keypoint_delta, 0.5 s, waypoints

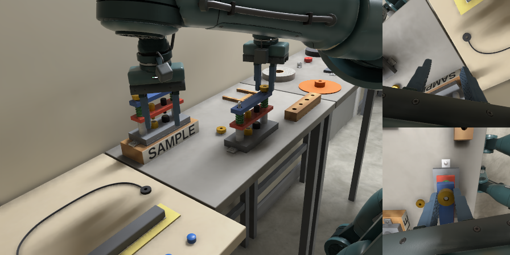R 180 325 867, 0 100 0, 87 0 -49, 26. L -85 305 645, 0 100 0, -100 0 -6, 51. Base. Camera 456, -3 45 89, 100 7 0

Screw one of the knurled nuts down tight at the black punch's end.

R500499499480500489520500512 L500500499500499502501499501 B499500500
